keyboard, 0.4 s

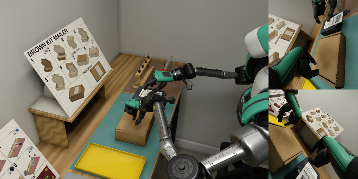R 81 727 1065, -60 79 6, -78 -58 -22, 17, tips 15 25 125, 15 69 125, 6 44 74, -10 40 66, -22 39 60. L 5 755 879, -25 97 2, 43 13 -89, 12, tips 15 -19 124, 17 -49 125, 6 -43 74, -10 -40 66, -21 -39 59. Base. Camera 871, 0 56 83, 100 -1 0

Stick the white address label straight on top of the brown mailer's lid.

R> d45 f3 w21 k2 e14 j8 L> x8 thumb -1 2 2 index -2 -9 5 middle 0 0 1 ring 0 0 2 little 1 0 1
